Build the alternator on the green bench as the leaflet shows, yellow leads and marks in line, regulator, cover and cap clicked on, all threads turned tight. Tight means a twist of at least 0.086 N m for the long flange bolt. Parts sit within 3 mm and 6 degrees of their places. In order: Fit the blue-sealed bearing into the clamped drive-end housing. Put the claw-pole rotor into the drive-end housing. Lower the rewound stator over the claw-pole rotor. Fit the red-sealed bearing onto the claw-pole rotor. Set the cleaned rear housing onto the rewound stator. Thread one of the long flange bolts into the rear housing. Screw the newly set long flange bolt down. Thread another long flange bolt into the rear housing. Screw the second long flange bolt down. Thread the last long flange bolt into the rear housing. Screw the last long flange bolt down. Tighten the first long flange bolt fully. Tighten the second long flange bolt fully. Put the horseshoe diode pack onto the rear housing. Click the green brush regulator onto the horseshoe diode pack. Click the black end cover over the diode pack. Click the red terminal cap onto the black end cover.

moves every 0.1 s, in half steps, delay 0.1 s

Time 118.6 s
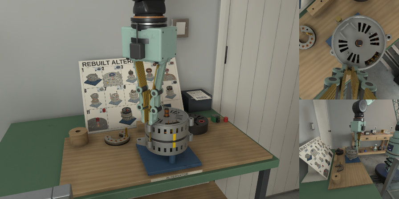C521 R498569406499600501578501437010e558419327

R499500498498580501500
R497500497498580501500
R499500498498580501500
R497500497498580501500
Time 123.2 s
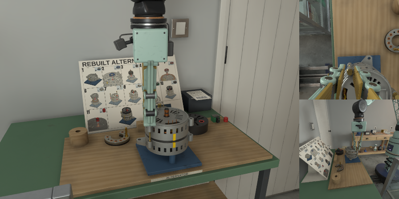C521 R498570405499600500485500599022e558419327

R500500500500422500500
R500500500500422500500
R500500500502420500500
R500500500502420500500
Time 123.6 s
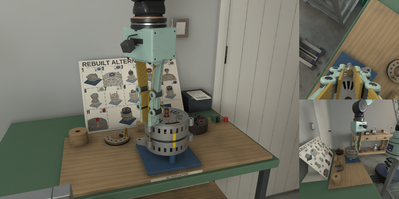C521 R498570405499600499431500572022e558419327

R500500500502420500500
R500502500500438500500
R500500500500472500500
hold
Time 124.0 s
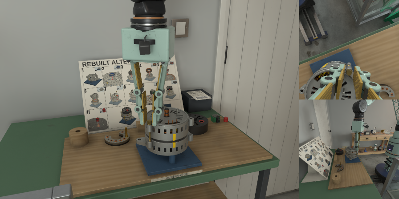C521 R498570405499600500403499523022e558419327

hold
R500500500500500500478
hold
hold
hold
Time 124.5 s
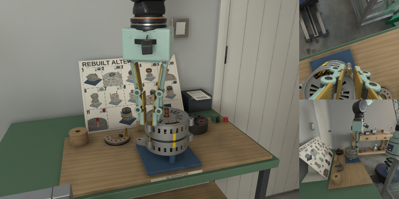C521 R498570405499600500402499520020e558419327

hold
hold
R500500500500506500500
R500500500500536500500
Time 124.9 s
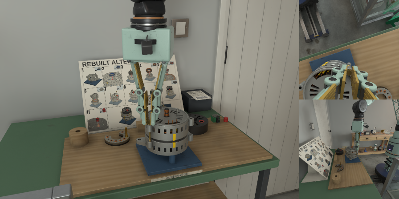C521 R498570405499600500402499521010e558419327

R500500500498566500500
R500500500498578500500
R500500500498578500500
R500500498500580500500
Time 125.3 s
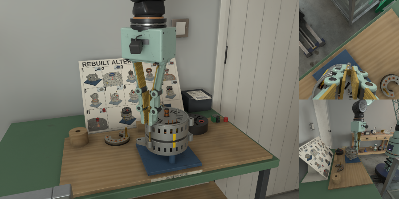C521 R498570405499600500419499559010e558420327

R500500498498580500500
R502500499498580500500
R502500499498580500500
R502500499498580500500
